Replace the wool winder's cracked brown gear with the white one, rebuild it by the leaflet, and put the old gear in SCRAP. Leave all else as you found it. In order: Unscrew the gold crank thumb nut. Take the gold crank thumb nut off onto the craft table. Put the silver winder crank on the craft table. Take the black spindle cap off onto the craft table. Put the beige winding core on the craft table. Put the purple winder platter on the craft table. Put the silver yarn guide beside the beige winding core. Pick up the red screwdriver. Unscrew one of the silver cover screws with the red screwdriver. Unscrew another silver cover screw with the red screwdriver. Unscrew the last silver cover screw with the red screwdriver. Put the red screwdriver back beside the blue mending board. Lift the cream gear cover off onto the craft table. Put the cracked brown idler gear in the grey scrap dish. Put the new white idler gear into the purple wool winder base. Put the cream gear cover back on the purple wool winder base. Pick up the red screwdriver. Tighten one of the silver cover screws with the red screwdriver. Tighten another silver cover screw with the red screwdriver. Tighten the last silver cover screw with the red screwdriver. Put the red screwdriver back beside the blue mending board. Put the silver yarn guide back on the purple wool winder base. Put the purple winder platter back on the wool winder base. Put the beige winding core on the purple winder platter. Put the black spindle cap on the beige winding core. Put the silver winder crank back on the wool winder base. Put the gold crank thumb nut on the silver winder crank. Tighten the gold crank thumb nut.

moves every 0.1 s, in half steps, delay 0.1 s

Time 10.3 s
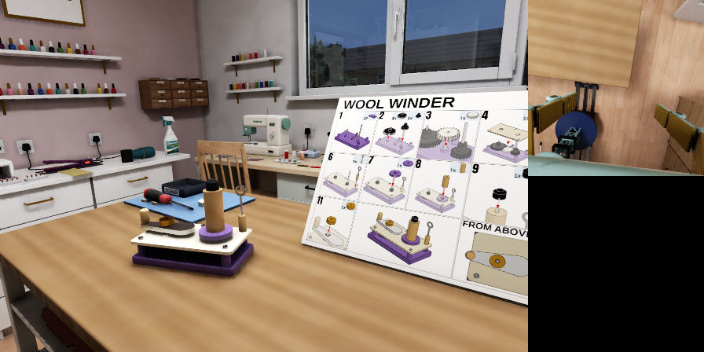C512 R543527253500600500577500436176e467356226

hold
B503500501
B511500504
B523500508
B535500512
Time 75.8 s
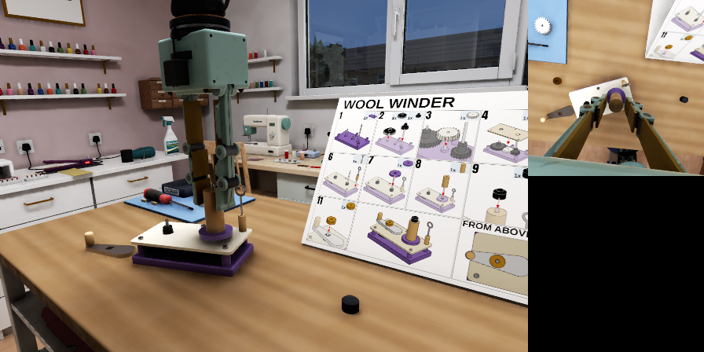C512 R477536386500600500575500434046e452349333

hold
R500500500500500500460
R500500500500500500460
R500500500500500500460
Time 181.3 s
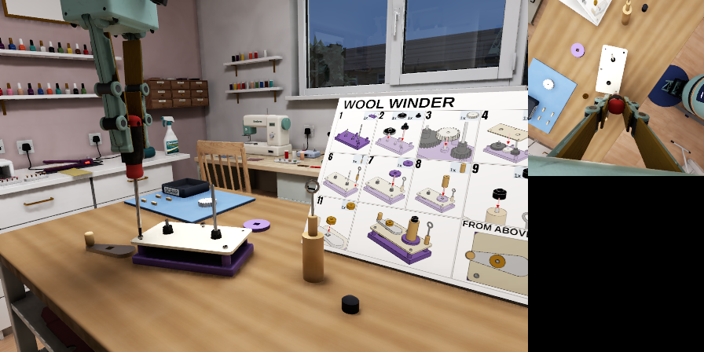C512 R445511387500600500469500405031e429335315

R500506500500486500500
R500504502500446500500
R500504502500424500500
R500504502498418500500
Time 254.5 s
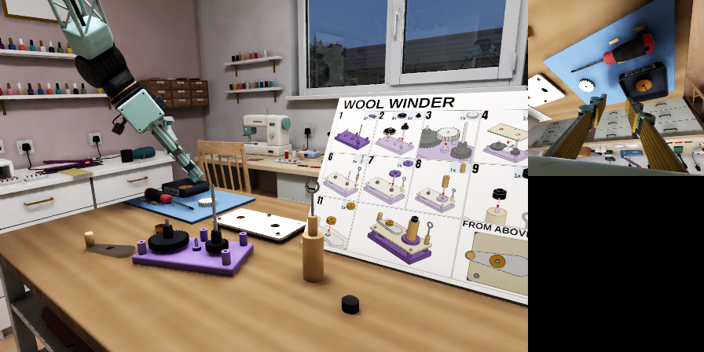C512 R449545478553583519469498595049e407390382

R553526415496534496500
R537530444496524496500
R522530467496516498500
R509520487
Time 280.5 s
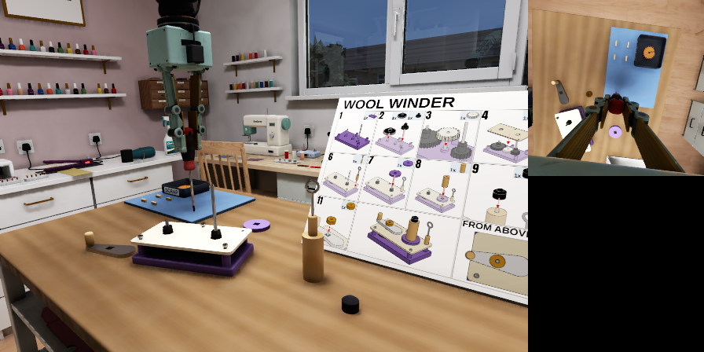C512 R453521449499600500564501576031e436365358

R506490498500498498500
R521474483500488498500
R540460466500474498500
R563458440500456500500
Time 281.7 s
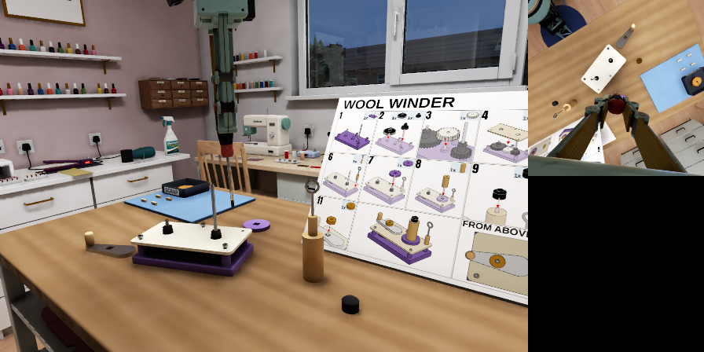C512 R482507406500600503470497596031e447344326

R505494378494436498500
R496498390494444498500
R491504410494454498500
R492512438494468500500
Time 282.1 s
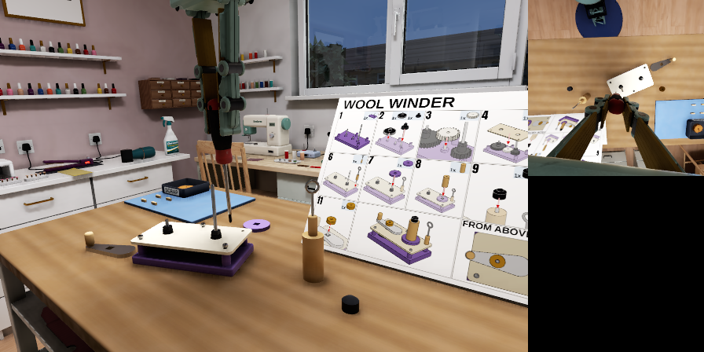C512 R483506381500600502432498573031e446335310

R492514462494482500500
R495510484496492500500
hold
hold
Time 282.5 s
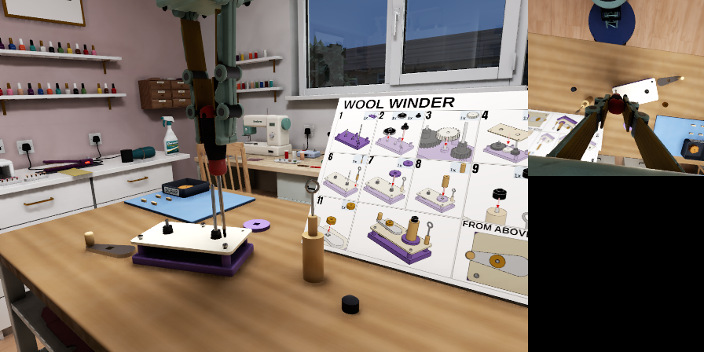C512 R481508374500600500424500564031e445334306

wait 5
R500500500
hold
hold
R500508498
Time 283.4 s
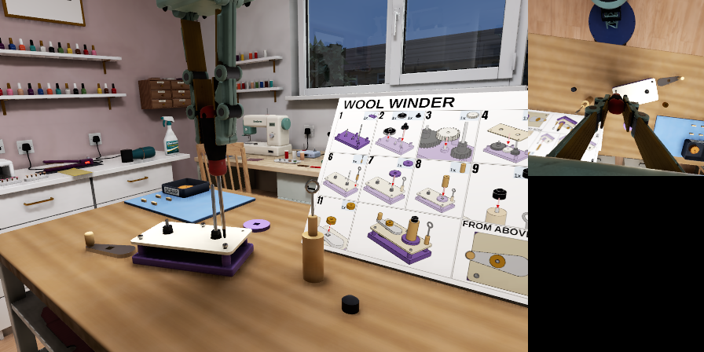C512 R481509374500600500424500565031e445334307

R500516498
R500518500
R500514500
hold
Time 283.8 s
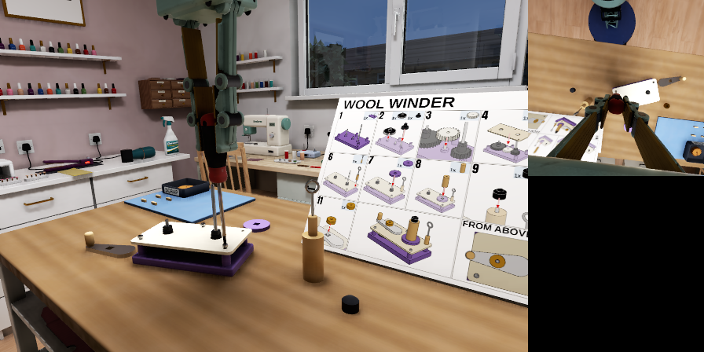C512 R481511374500600500424500565031e446335308

hold
R500506500500532500500
R498506502500566500500
R498506502500582500500
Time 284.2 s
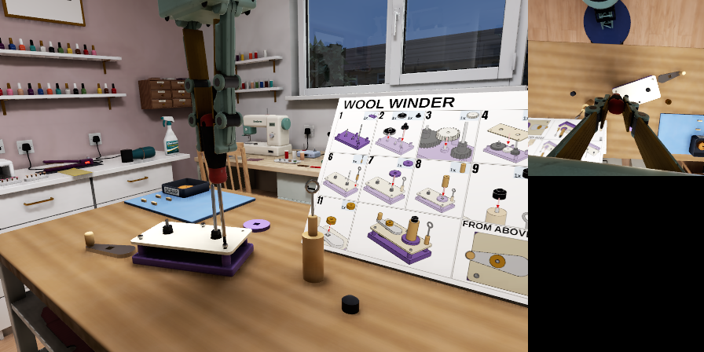C512 R481511374500600500435500576031e446335309

R498506502500582500500
R498506502500582500500
R500506502500582500500
R500506502500584500500
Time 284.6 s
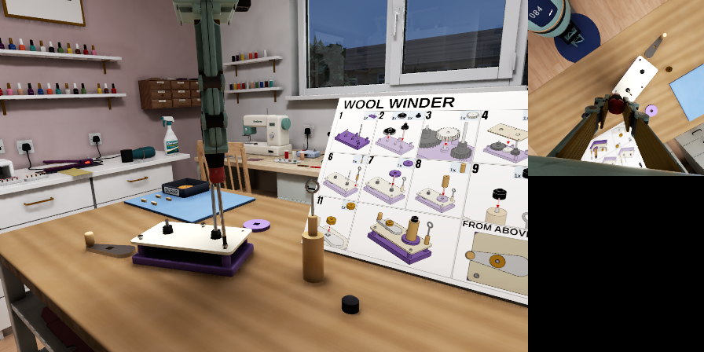C512 R481511375500600500489500599031e446335309

R500506502500584500500
R500506502500584500500
R500506502500584500500
R500504502500586500500
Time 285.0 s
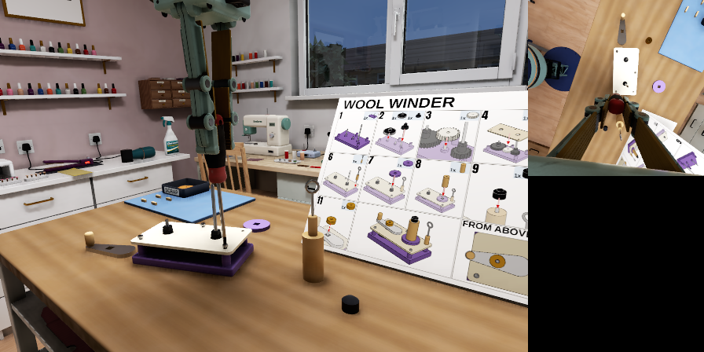C512 R481512375500600500549500587031e446335310

R500504502500586500500
R502504502500584500500
R502504500502584502500
R502504500502584502500
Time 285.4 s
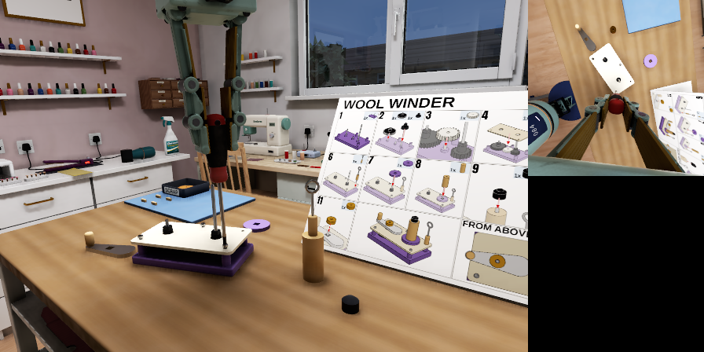C512 R481512376500600500591500542031e446336310

R502504500500584500500
R502504500500584500500
R502504500500586500500
R502504498500586500500
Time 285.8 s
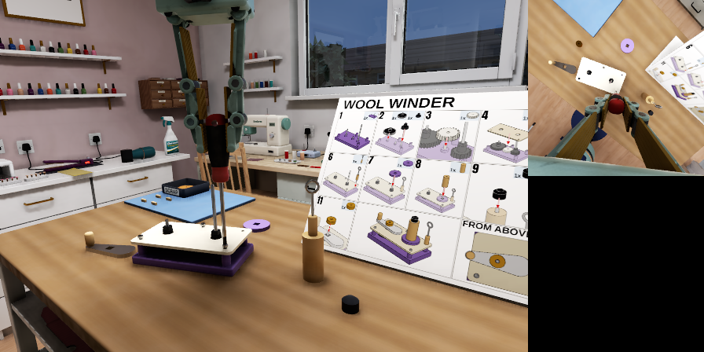C512 R482512376500600500598500482031e447336310

R502504500500584500500
R502504498500584500500
R502504498500586500500
R502504498500586500500
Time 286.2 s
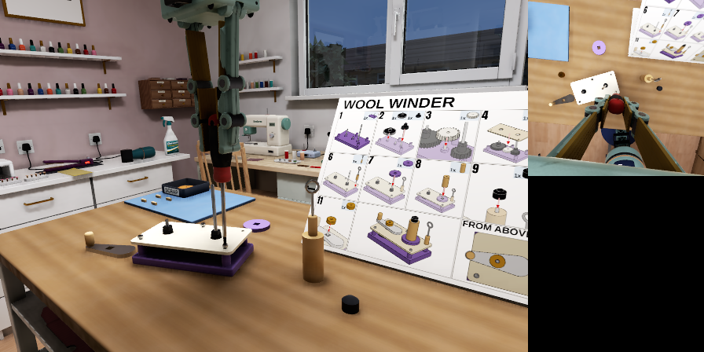C512 R482512375500600500569500427031e447336310

R502504498500584500500
R500504496500584500500
R500504496500584500500
R500504496500584500500
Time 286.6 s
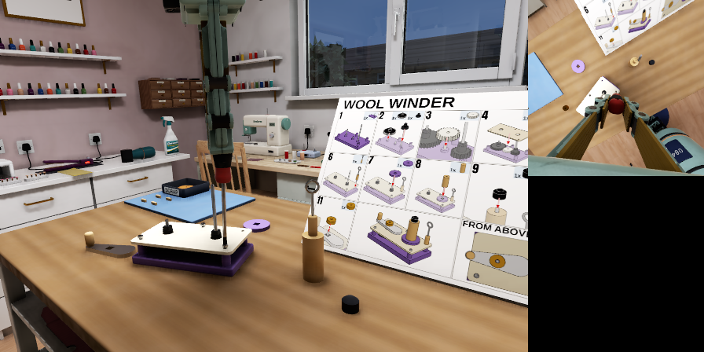C512 R483512375500600500513500401031e447336310

R500504498500584502500
R500504498500586502500
R498504498500586500500
R498504498500584500500
